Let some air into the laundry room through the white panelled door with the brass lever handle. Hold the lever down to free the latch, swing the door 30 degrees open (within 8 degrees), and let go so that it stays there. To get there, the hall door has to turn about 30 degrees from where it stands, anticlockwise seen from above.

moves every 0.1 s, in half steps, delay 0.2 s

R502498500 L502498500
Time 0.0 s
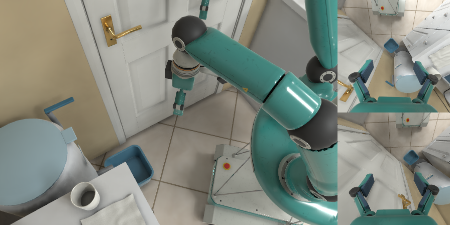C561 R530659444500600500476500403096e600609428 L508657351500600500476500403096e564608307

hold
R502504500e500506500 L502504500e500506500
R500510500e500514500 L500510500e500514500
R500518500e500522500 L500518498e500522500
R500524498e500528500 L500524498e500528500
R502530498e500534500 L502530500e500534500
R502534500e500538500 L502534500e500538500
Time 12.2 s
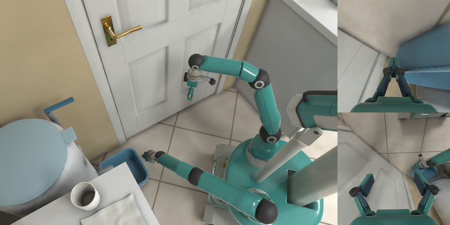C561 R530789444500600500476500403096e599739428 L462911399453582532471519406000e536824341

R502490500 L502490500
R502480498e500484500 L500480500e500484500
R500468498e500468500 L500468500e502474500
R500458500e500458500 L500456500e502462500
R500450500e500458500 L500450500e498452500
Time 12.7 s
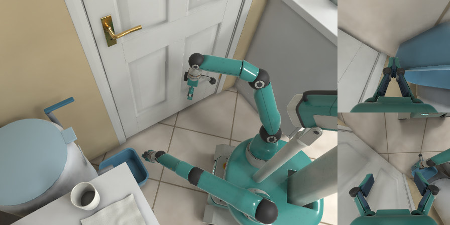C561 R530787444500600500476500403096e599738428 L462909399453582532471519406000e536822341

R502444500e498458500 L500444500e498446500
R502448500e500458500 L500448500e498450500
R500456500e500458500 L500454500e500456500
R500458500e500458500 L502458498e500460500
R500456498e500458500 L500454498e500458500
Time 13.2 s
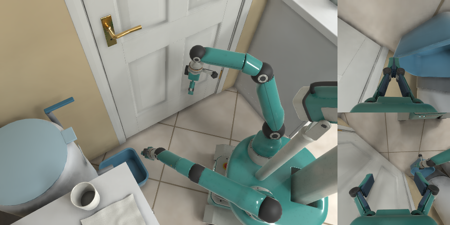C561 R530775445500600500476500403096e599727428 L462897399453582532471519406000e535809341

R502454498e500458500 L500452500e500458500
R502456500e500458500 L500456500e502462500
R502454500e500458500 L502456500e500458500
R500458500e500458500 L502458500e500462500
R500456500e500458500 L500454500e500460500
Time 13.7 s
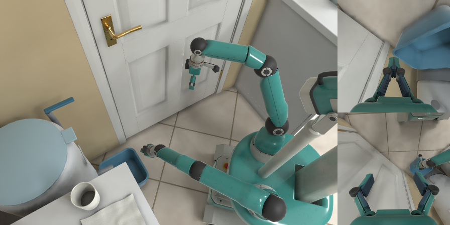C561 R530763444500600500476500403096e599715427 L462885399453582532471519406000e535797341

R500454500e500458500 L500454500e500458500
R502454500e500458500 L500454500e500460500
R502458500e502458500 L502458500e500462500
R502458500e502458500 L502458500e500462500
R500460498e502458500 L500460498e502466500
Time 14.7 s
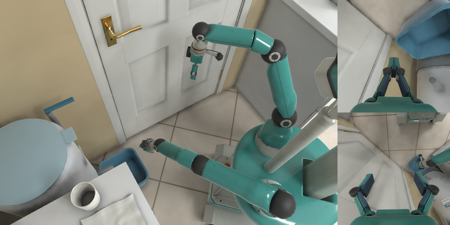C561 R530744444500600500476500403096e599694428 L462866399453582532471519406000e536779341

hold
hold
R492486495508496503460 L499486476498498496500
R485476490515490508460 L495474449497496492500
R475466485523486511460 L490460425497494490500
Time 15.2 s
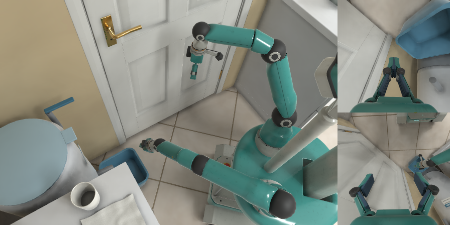C561 R530744444500600501476501403096e599694427 L462866398453582532471519406000e535777340

R471462485529482513460 L491454411495492487500
R468458482531482515465 L490450404495490489500
R470456483531482515500 L490452406497490492500
R467456484531482515500 L492462421499490494500
R465456484531482515500 L494472443498492496500
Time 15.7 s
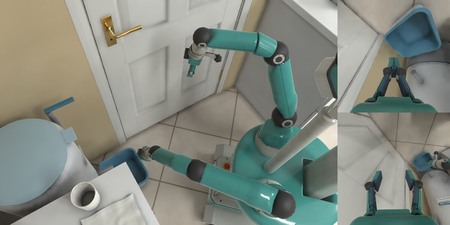C561 R522735441487596523489522403046e601691421 L460856377459587526479518404000e528758326

R465454484531482515500 L497484472
R464454482531484515500 L499492490
R462454484533484516500
R462454484533484516500
R462452484531484515500
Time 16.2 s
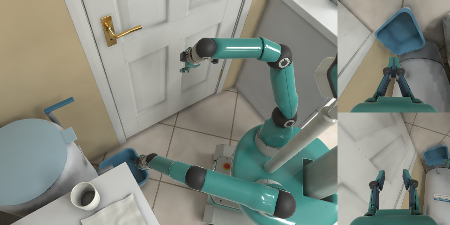C561 R514725437471585544499545411046e601689416 L458851367460588523484518403000e527753321

R459452486531484515500
R457450487532484518500
R455450489532486518500
R455450489533488516500
R453450491533488516500
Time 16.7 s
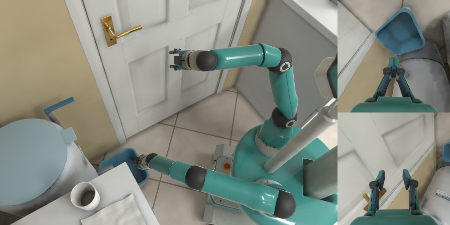C561 R501711432451562562503572430046e598689411 L458851367460588523484518403000e527753321

R448448496534488518500
R446450500535490516500
R443452506535492516500
R442454514535494516500
R441458524537496516500
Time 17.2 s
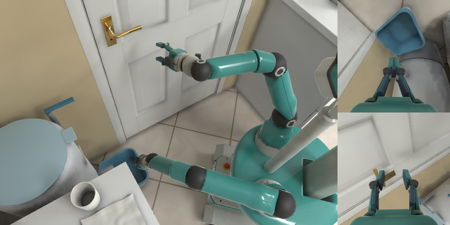C561 R487698431438533571497589455046e591692407 L458851367460588523484518403000e527753321

R440466532537498514500
R444474538535500510500
R449482545531500507500
R452490551519500506500
R456494554508500503500
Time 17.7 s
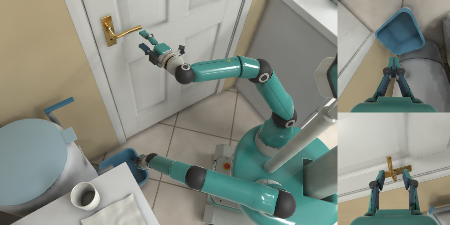C561 R471690439434503575488598486046e579700407 L458851367460588523484518403000e527753321

R465496547
R474496533
R488496519
hold
hold
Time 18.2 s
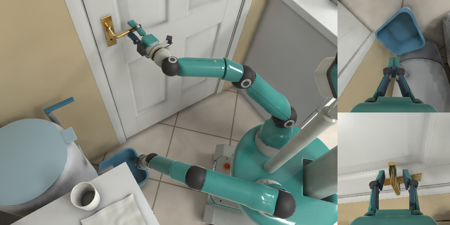C561 R462689450434497575487599492046e570709407 L458851367460588523484518403000e527753321

R502496500
hold
R502496500500500500460
R502496500500500500460
R502496500500500500460
R502498500500500500460
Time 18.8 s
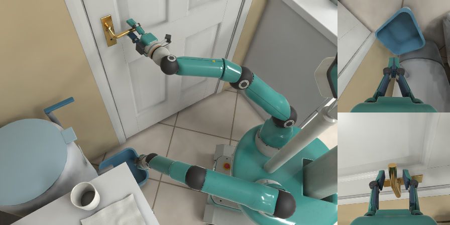C561 R461689451434497575487599492042e569710407 L458851367460588523484518403000e527753321

R502498498500500500468
hold
hold
R500496500
R500498500500500502500
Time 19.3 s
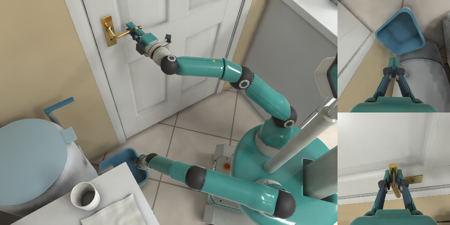C561 R462689451434497575487599492014e569709408 L458851367460588523484518403000e527753321

R500502500493500509500
R500508498488500519500
R498514498483500526500
R498516498480500532500
R496518496480500534500
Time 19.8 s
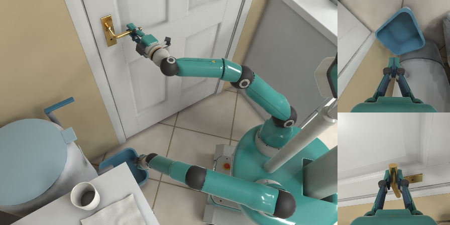C561 R461692451435495575476596485014e570709408 L458851367460588523484518403000e527753321

R494518495478500532500
R494516495478500532500
R493516493478500532500
R493514493481500530500
R493510493483500524500
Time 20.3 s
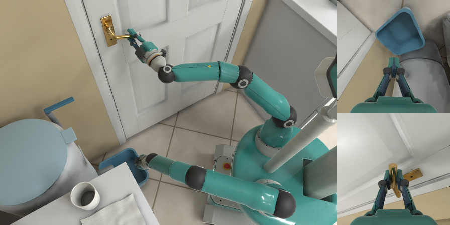C561 R460698450437489577450581470014e568711408 L458851367460588523484518403000e527753321

R501504488490498515500
R512498481495496506500
R526494463498492502500
R540494448498490502500
R553494433498486502500
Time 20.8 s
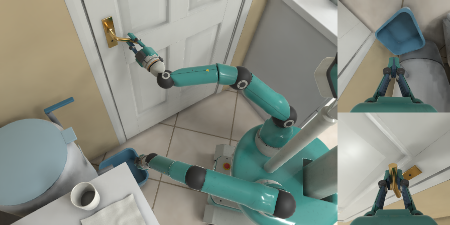C561 R460700447437487576442573463014e568711408 L458851367460589523484518403000e527753321

R564494426498484500500
R571494423496484500500
R575494423496484500500
R580490428503484494500
R586484433511484487500
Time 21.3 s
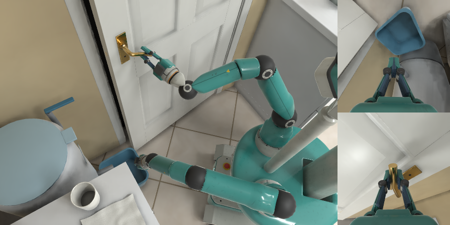C561 R478700425424487564449573454014e590693409 L458851367460589523484518403000e527753321

R591478439518484482500
R593476444520484480500
R594476446522484482500
R594476450522484482500
R587474455524486482500
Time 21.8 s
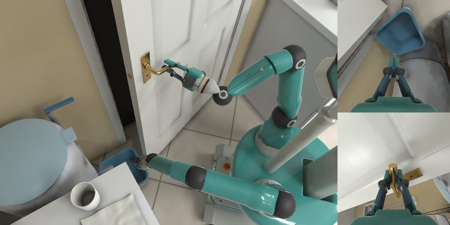C561 R500696410413491549468586460014e610685412 L458851367460589523484518403000e527753321

R578474464524486484500
R565478473521490488500
R552480479517492490500
R536484488513494493500
R523488492508496497500
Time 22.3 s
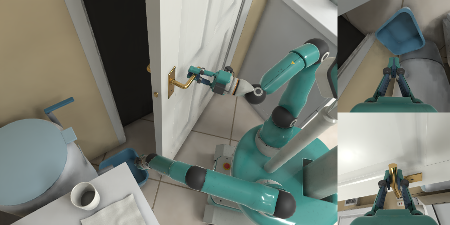C561 R521691398406496535487597478014e632684420 L458851367460588523484518403000e527753321

R512490499506500499500
R504490502506500499500
hold
hold
R502494502
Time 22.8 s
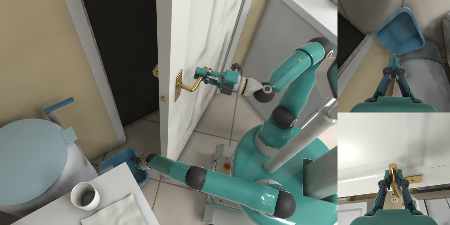C561 R525689396405498532493599485014e637685422 L458851367460588523484518403000e527753321

hold
R504494502500500502532
hold
hold
hold
hold
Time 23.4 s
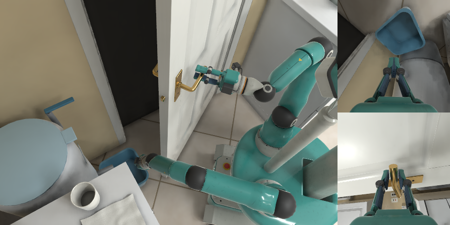C561 R525689397405497532492599485036e637685422 L458851367460588523484518403000e527753321

hold
R504498500
R522498504
R543498511
R560498524
R566498537
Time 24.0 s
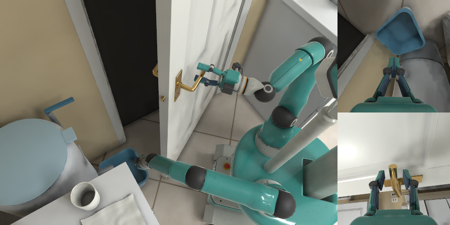C561 R528689398405497532492599485046e641686425 L458851367460588523484518403000e527753321

R566498545
R557498546
R540498536
R526498525
R513498513
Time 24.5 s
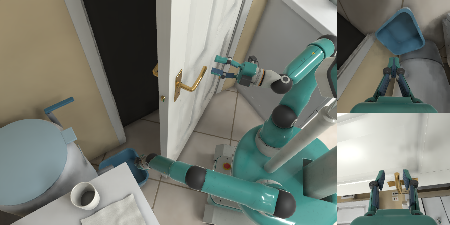C561 R543689407405497532492599485046e654694434 L458851367460588523484518403000e527753321

hold
hold
hold
hold
hold
R502496498
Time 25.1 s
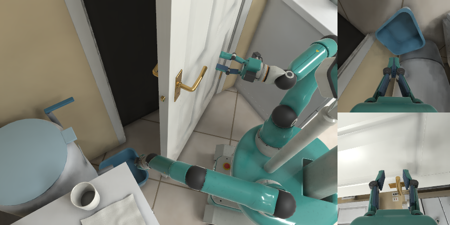C561 R547689410405497532492599485046e658696436 L458851367460588523484518403000e527753321

hold
hold
R500496500
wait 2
R502498500
hold
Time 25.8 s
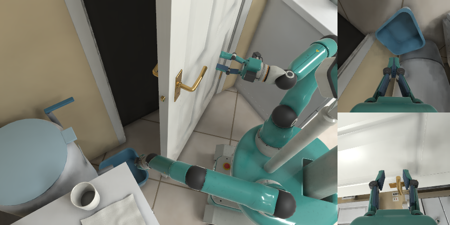C561 R547689410405497532492599485046e658696436 L458851367460588523484518403000e527753321

hold
hold
hold
hold
hold
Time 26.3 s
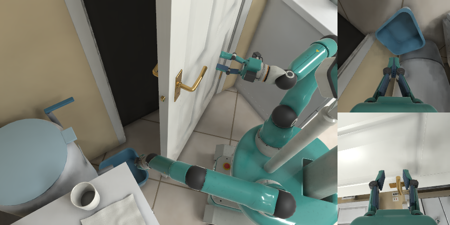C561 R547689410405497532492599485046e658696437 L458851367460588523484518403000e527753321

hold
